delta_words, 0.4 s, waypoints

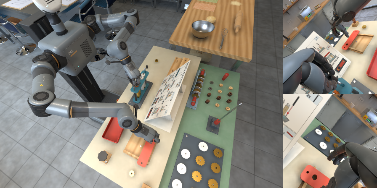R 5 727 181, -1 100 1, 90 1 -43, 70, tips 17 4 123, 27 90 125, 6 90 125, -13 40 67. L -81 618 470, 0 100 0, -67 0 75, 10, tips 17 -33 123, 25 -61 124, 6 -58 124, -14 -43 56. Base. Camera 857, -4 85 53, 100 5 0

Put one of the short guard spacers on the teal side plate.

R right 0 open 1t500501500i500500500m500500500r500500500 L down 7 close 10t501492498i500505499m500504498r500500500 B500500500
